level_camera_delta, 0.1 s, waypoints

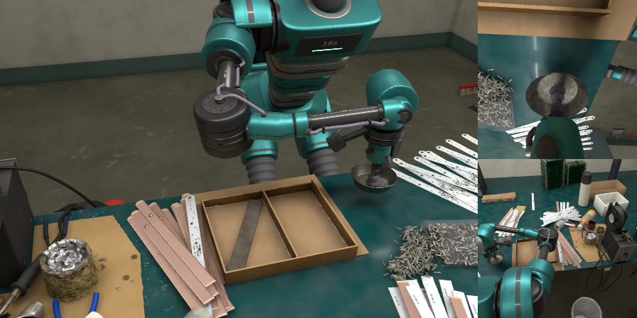R 252 527 709, 0 100 0, -52 0 85, 0. Camera 566, 0 56 83, 100 0 0

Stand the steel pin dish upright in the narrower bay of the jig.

R455480473500499500500
